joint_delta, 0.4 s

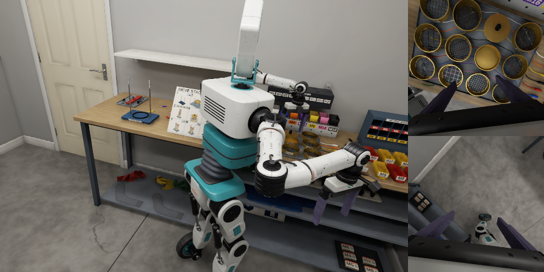R joints 94 137 -87 131 -88 97 -89, 129 -520 113, 0 0 -100, -99 13 0, 128. L joints 98 13 -96 74 -81 89 -49, 516 40 125, -1 0 -100, 94 -34 -1, 117. Torso joints 386. Base. Camera -629 -856 750, 46 76 -46, 87 -49 7

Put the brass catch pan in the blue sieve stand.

L460481478388480468576500 B500500500
